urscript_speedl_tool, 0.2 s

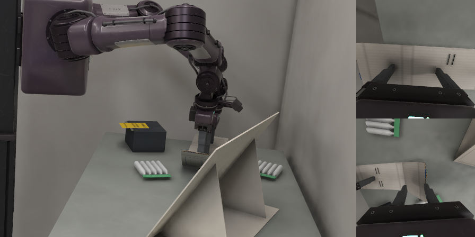R 125 517 1682, 3 98 18, -13 18 -97, 45. L 168 602 1958, 0 100 0, -17 0 -98, 110. Base. Camera 617, 3 26 97, 99 -10 0

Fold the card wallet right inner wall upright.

speedl(in_tool([0.002, 0.131, 0.019, 0.65, -0.01, 0.00]), a=5) # right
rq_move(197) # right
speedl(in_tool([0.003, 0.008, -0.002, 0.00, 0.00, 0.00]), a=5) # left
rq_move(0) # left
set_base([0.001, 0.001, 0.00])
